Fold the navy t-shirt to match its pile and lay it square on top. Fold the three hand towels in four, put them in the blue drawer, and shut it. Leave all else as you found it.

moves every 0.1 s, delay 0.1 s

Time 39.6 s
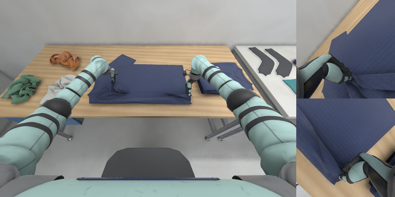C558 R569644347500564423499577564000t512529605i518540605m504542606e588583295 L445642378500599486500486401000t511467605i518461604m504460605e420590290 E500553

L500503500
R500498499500500499500 L500499499
hold
R500498498
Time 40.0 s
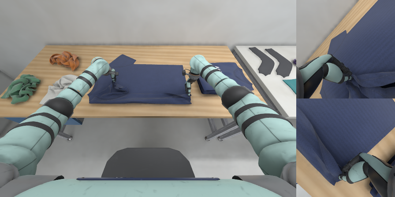C558 R570645348500561421500579561000t512529605i518540605m504542606e583581298 L445644378500599486500486401000t511467605i518461604m504460605e422590291 E500553

hold
hold
R500498497
R500497496
hold
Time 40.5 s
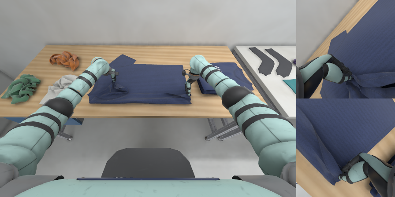C558 R569645348500562421500579562000t512529605i518540605m504542606e584581298 L445644378500599486500486401000t511467605i518461604m504460605e422590291 E500553

hold
hold
hold
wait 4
L500500501
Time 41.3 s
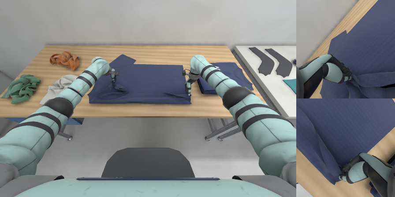C558 R569645348500562421500579562000t512529605i518540605m504542606e584582297 L445644379500599486500486401000t511467605i518461604m504460605e422590291 E500553

R500499498 L501501504501500500500
R500500499 L501502508503500500500
L501503510503500500500
R500499499 L501504510503500500500
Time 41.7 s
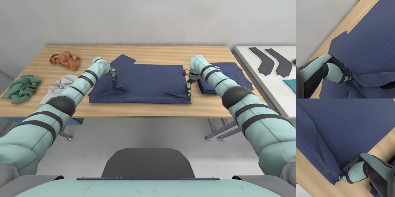C558 R570645348500562421500579562000t512529605i518540605m504542606e584582297 L445645382500599488500488401000t511467605i518461604m504460605e424589292 E500553

R500500499 L501504509503500501500
L500502507503500501500
L500501504503500500500
L500500502
